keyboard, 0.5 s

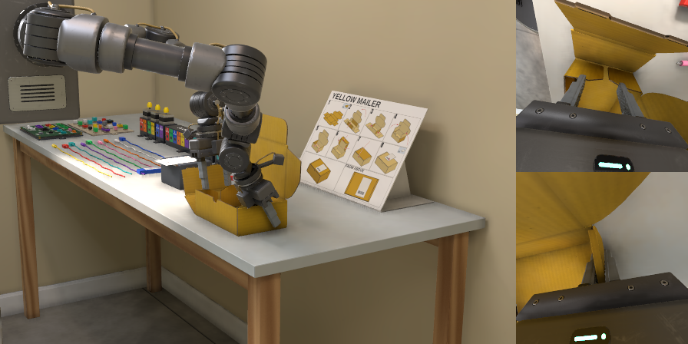R 39 570 1894, 43 86 26, 53 -1 -85, 11. L -105 517 2053, 12 98 -15, 83 -1 56, 57. Base. Camera 595, 0 23 97, 100 -1 0

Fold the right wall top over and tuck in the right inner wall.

R> f3 x1
